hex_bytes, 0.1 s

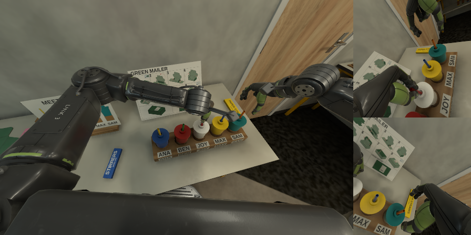R 316 384 351, 0 100 0, -16 1 99, 71, tips 15 4 125, 24 90 126, 7 89 125, -10 40 66, -21 39 60. L 122 434 307, 2 100 -2, -46 -1 -89, 0, tips 16 -37 124, 24 -51 126, 7 -53 126, -10 -41 59, -22 -41 53. Base. Head 3 54. Camera 629, 0 81 59, 100 0 0

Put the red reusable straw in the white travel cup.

80080080080080080043F8008008008008008008008008008008008008008008008007FF81A800800800FFD80D82781A8008008008077E0812800800800800800800800800800800800
